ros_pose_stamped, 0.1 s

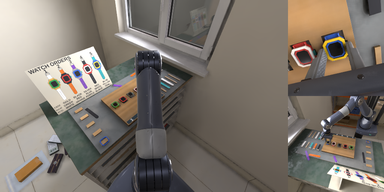R 519 -394 910, 0 1 -100, 4 -100 -1, 39. Base. Head -43 46. Camera 0 97 1530, 50 -47 -72, -69 -73 0
pose: {position: {x: 0.5185, y: -0.3941, z: 0.9097}, orientation: {x: -1.000, y: -0.018, z: 0.001, w: 0.004}}
gripper: {position: 0.0393}
base: {forward: 0.0000, left: 0.0000, turn_left: 0.000}
head: {pan: -0.759, tilt: 0.808}

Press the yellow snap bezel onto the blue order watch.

pose: {position: {x: 0.5186, y: -0.3939, z: 0.9079}, orientation: {x: -1.000, y: -0.018, z: 0.001, w: 0.004}}
gripper: {position: 0.0312}
